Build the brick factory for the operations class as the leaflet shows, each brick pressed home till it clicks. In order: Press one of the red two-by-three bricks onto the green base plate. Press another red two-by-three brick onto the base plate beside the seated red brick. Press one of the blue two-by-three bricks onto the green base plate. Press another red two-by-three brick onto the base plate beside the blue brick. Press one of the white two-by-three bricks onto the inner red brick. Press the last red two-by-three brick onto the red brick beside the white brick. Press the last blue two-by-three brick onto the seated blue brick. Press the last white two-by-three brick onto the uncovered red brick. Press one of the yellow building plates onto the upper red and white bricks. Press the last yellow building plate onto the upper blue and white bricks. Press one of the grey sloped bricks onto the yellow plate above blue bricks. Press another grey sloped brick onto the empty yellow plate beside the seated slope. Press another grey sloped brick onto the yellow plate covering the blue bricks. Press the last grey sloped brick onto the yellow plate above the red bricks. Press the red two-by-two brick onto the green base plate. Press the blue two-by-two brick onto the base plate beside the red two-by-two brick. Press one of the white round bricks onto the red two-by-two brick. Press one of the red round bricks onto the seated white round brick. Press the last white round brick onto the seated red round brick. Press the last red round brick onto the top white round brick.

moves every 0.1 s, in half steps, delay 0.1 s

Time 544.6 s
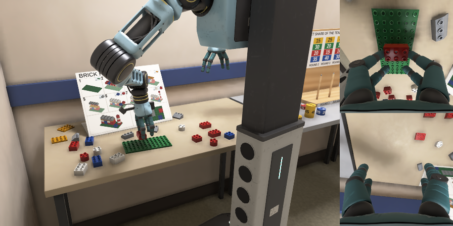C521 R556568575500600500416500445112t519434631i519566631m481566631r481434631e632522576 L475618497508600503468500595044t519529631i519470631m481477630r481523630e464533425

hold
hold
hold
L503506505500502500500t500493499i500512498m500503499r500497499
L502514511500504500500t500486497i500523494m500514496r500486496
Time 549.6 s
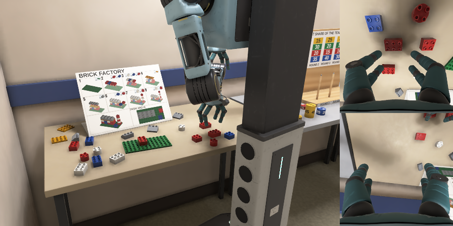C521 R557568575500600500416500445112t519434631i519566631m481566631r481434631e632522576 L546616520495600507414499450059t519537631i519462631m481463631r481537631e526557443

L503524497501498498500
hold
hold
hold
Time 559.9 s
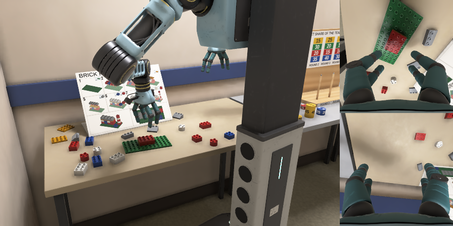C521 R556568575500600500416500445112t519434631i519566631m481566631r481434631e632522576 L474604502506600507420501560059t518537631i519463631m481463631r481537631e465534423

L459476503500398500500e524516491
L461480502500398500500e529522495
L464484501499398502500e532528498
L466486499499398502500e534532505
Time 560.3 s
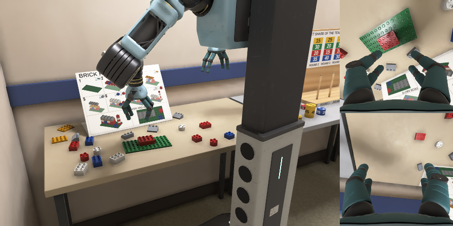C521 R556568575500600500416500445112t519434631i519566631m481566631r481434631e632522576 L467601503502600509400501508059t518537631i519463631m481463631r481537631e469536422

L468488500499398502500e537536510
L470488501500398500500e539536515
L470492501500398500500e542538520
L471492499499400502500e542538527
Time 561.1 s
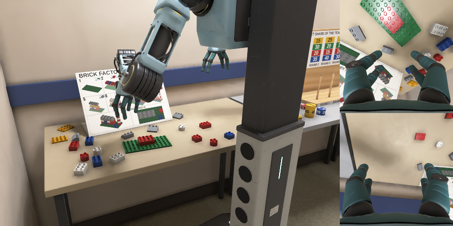C521 R556568575500600500416500445112t519434631i519566631m481566631r481434631e632522576 L455597503492600504462501407058t518537631i519463631m481463631r481537631e483549428

L473500499499398502500
L473500499499398502500
L473500497499398502500
L472500497500400500500
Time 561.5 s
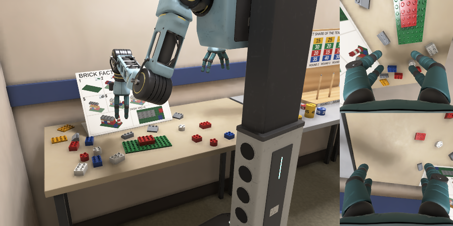C521 R556568575500600500416500445112t519434631i519566631m481566631r481434631e632522576 L450597503492600498525500403058t518537631i519463631m481463631r481537631e489554436

L472502497500400500500
L472502497499400502500
L472504497499398502500
L469502498499398502500
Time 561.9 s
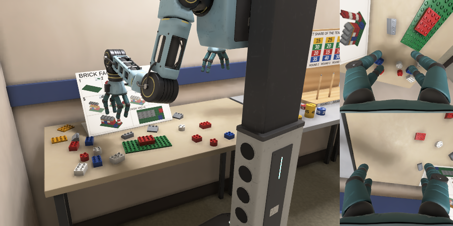C521 R556568575500600500416500445112t519434631i519566631m481566631r481434631e632522576 L445598502495600494577500436058t518537631i519463631m481463631r481537631e493557446

L469504498500398500500
L467504497500398500500
L467504497499398502500
L465506497499400502500
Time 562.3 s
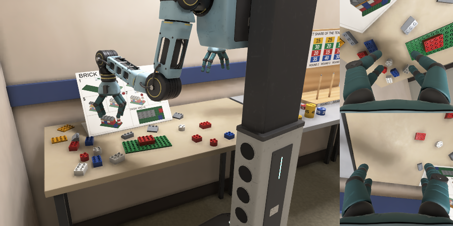C521 R556568575500600500416500445112t519434631i519566631m481566631r481434631e632522576 L439598502500600492600499495058t518537631i519463631m481463631r481537631e496559457

L463508496499400502500
L461510495500400500500
L459512497500398500500
L457518496499398502500
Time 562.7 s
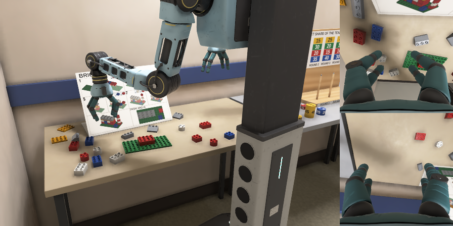C521 R556568575500600500416500445112t519434631i519566631m481566631r481434631e632522576 L432600502505600493584499555058t518537631i519463631m481463631r481537631e495557468

L456524498499402502500
L454532497499404502500
L457542496499412502500
L461552495499422502500
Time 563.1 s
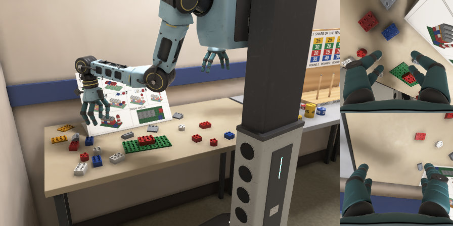C521 R556568575500600500416500445112t519434631i519566631m481566631r481434631e632522576 L425604501509600497536499593058t518537631i519463631m481463631r481537631e491554476

L472558497499434502500
L480558497499446502500
L489550496499462502500
L495538496501478503500
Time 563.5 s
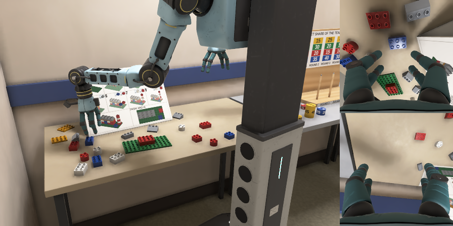C521 R556568575500600500416500445112t519434631i519566631m481566631r481434631e633522576 L419614501510599501493500600058t518537631i519463631m481463631r481537631e487551480

L499522497501490503500
hold
hold
hold
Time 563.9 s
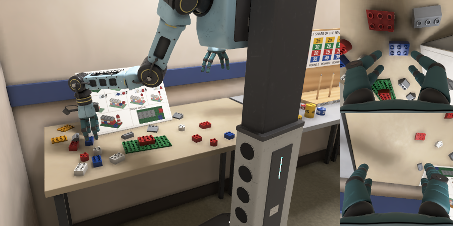C521 R556568575500600500416500445112t519434631i519566631m481566631r481434631e633522576 L418620501509600502482500598058t518537631i519463631m481463631r481537631e486551480

L503502505499502502500
L503506509497504501500
L503510509
L503514505
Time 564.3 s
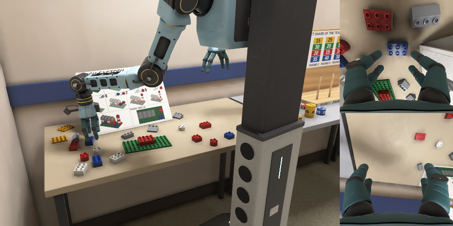C521 R556568575500600500416500445112t519434631i519566631m481566631r481434631e632522576 L418620502509600501484500599058t518537631i519463631m481463631r481537631e486551480

L502522501
L503526499
L501522498
L501514498
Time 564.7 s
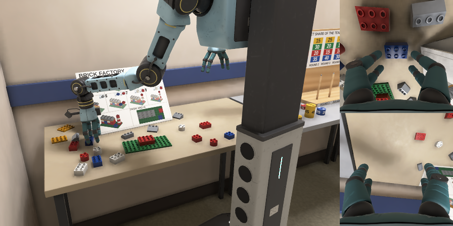C521 R556568575500600500416500445112t519434631i519566631m481566631r481434631e632522576 L419625503509600501484501599058t518537631i519463631m481463631r481537631e485550480

L501508498
L501502498
hold
Lt500495500i500505500m500505500r500495500
hold
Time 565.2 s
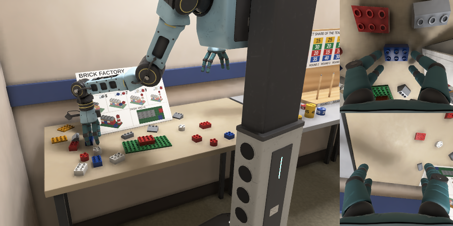C521 R556568575500600500416500445112t519434631i519566631m481566631r481434631e632522576 L419626503509600501484501599058t518537631i519463631m481463631r481537631e484550480

Lt500495500i500505500m500505500r500495500
Lt500495500i500505500m500505500r500495500
Lt500498500i500502500m500502500r500498500
Lt500495499i500507499m500507499r500493499
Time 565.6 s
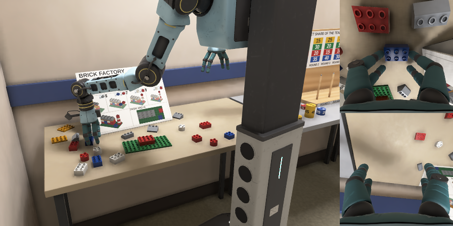C521 R556568575500600500416500445112t519434631i519566631m481566631r481434631e632522576 L418626503509600501484501599047t518531631i519468631m481468631r481531631e484550480

Li500507499m500507499r500493499
L501496498t500495499i500508499m500507499r500493499
L501490498t500495499i500508499m500505499
L501480498
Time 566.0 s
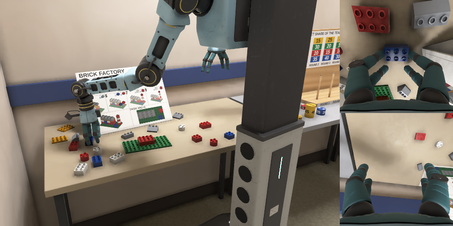C521 R556568575500600500416500445112t519434631i519566631m481566631r481434631e632522576 L418626503509600501484501599044t518530631i519470631m481475630r481525630e484550480

L503472499r500498500
L501466498i500508499
L501464498
L501474498
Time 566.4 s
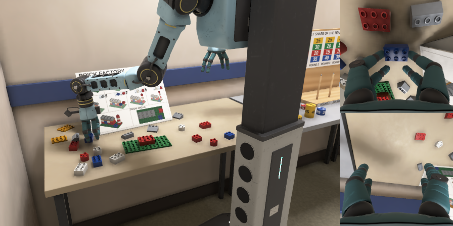C521 R556568575500600500416500445112t519434631i519566631m481566631r481434631e632522576 L418622503508600501484501599044t518529631i519470631m481478630r481522630e486550480

hold
hold
hold
L504486499500506500500
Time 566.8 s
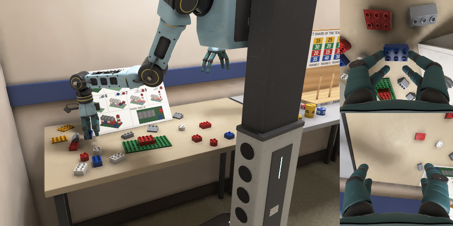C521 R556568575500600500416500445112t519434631i519566631m481566631r481434631e632522576 L418619503509600501484501599044t518529631i519470631m481478630r481522630e486551481

L511472498500514500500
L524454498500530500500
L533444496500544500500
L541444497500564500500
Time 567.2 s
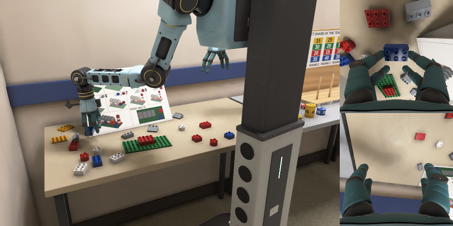C521 R556568575500600500416500445112t519434631i519566631m481566631r481434631e632522576 L421613502508600500496501600044t518529631i519470631m481478630r481522630e489551481

L544448496500580500500
L548460495501592498500e526520460
L546468494499598497500
L546478494499602497500
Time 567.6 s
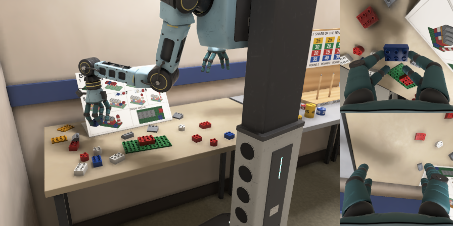C521 R557568575500600500416500445112t519434631i519566631m481566631r481434631e632522576 L428604502506600496543501590044t518529631i519470631m481478630r481522630e495555477

L544484494501604498500
L543490491501604498500
L541494491500602500500
L541498491500602500500
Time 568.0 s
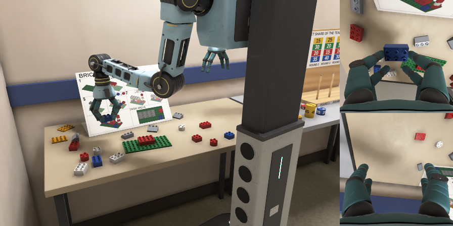C521 R556568575500600500416500445112t519434631i519566631m481566631r481434631e632522576 L436602501503600492588501547044t518529631i519470631m481478630r481522630e499558467

L539502490500602500500
L540506488501602498500
L541510486501600498500
L539514484501600498500
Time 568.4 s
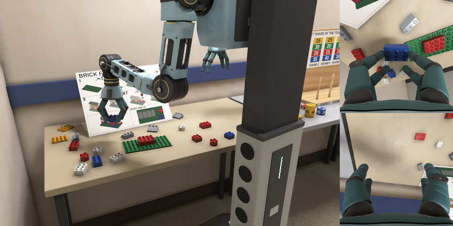C521 R556568575500600500416500445112t519434631i519566631m481566631r481434631e632522576 L444602499496600492597502477044t518529631i519470631m481478630r481522630e501559452

L540518482500600500500
L541524478500598500500
L542532476501592498500
L540542475501582498500
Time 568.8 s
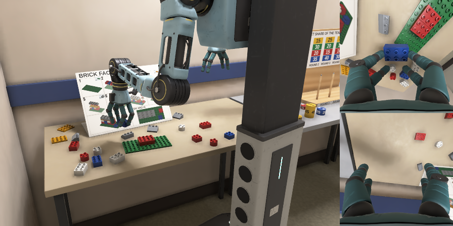C521 R556568575500600500416500445112t519434631i519566631m481566631r481434631e632522576 L450606497492600495572502430044t518529631i519470631m481478630r481522630e501558441

L537550477501572498500
L530556480501556498500
L522558486502540501500
L511552491502522501500
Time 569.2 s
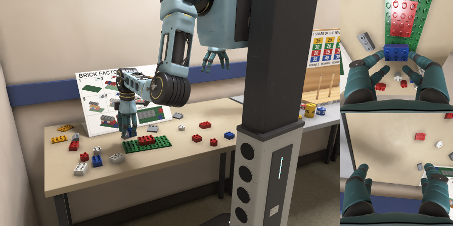C521 R556568575500600500416500445112t519434631i519566631m481566631r481434631e632522576 L456615493492600498537501407044t518529631i519470631m481478630r481522630e501554429

L506540496502510501500
L501522498
hold
hold
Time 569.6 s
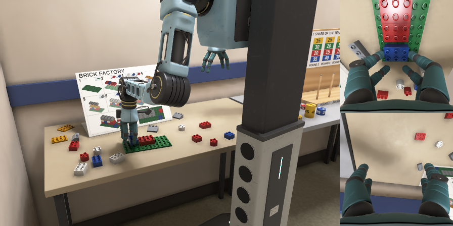C521 R556568575500600500416500445112t519434631i519566631m481566631r481434631e632522576 L457622492491600499530502405044t518529631i519470631m481478630r481522630e501554428

hold
L506500500t500493499i500512497m500503499r500497499
L510502501t500486497i500523493m500514496r500486495
L512504502t500477493i500535487m500525490r500475489
L508506501t500475492i500537485m500524489r500476488
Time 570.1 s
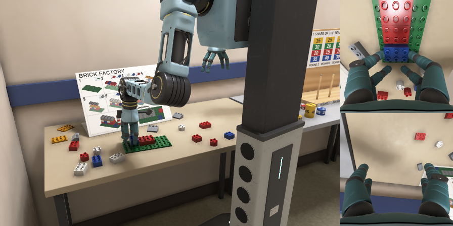C521 R556568575500600500416500445112t519434631i519566631m481566631r481434631e632522576 L458622493491600499530502405042t518529631i519471631m481485628r481514628e501554428

L504506499t500473491i500539483m500518491r500483491
L501506498m500512494r500488494
L501506498
L501506498
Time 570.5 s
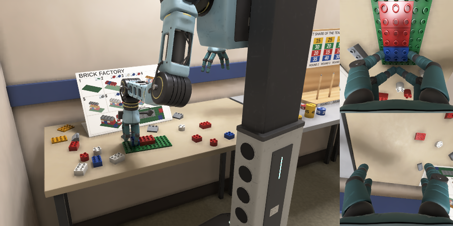C521 R556568575500600500416500445112t519434631i519566631m481566631r481434631e632522576 L459623493491600500530502405041t518528631i519471631m481494625r481505624e502554428

L501508498
L501510498
L501512498
L501516498
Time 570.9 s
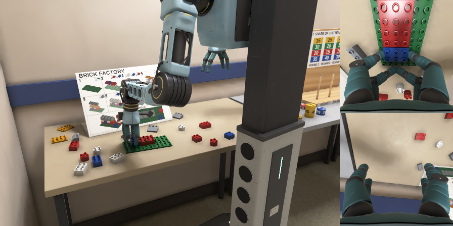C521 R557568575500600500416500445112t519434631i519566631m481566631r481434631e632522576 L459624493491600500530502405041t518528631i519471631m481494625r481505624e502554428

L501522498
L501526498
L501524498
hold
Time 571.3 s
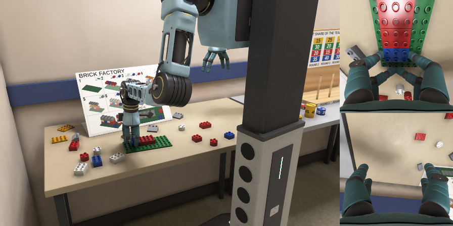C521 R557568575500600500416500445112t519434631i519566631m481566631r481434631e632522576 L459625493492600500530502405041t518527630i519471631m481494625r481505624e501554429

hold
hold
L501510498t500487497i500521495m500506497r500494497
L501500498t500500501i500500501m500501500r500501500
L501498498t500502500i500498500m500498500r500502500
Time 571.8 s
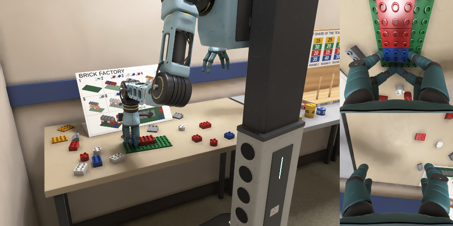C521 R557568575500600500416500445112t519434631i519566631m481566631r481434631e632522576 L459625493492600500530502405042t518528630i519470631m481494625r481505625e501554429

L501496498499500502500t500504500i500496500m500496500r500504500
L501494498t500510499i500490499m500482503r500517503
L501490498t500512500m500477505r500523505
L501480498t500505501i500496500m500478505r500522505
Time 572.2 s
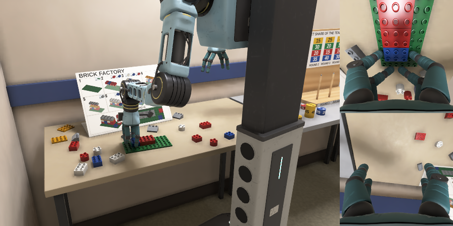C521 R556568575500600500416500445112t519434631i519566631m481566631r481434631e632522576 L459625493492600499530502405056t518535630i519463631m481484627r481515627e501554428

L501468498t500499501i500501500m500485503r500516503
L494454500m500491501
L484444503r500506501
L461442508500502500500m500497500
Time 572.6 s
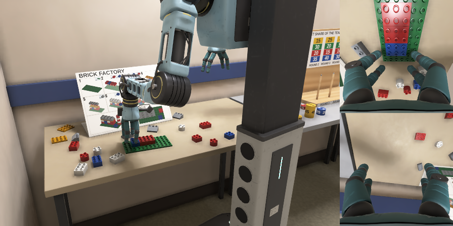C521 R556568575500600500416500445112t519434631i519566631m481566631r481434631e632522576 L458618493491600499530502405059t518537631i519462631m481466631r481534631e501554427

L437444512500504500500
L408454517498506499500
L390464520498508499500
L380476519498512499500
